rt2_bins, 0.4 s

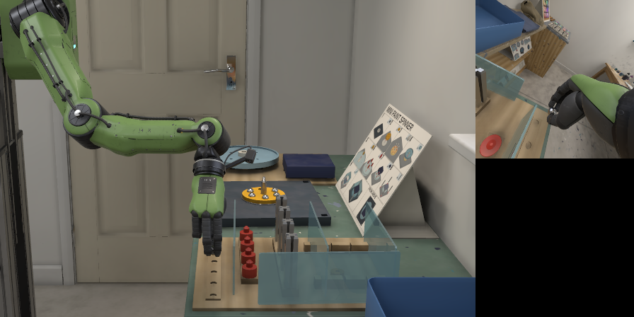R 476 -620 116, 0 0 -100, -15 -99 0, 14, tips 15 32 124, 24 61 125, 7 60 125, -10 41 60. Base. Camera 424 -1821 627, 8 96 -27, 100 -8 1

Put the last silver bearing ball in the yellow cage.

0 130 146 165 129 133 127 255 128 130 128 128 128 128 127 127 127 128 129 126 128 128 128
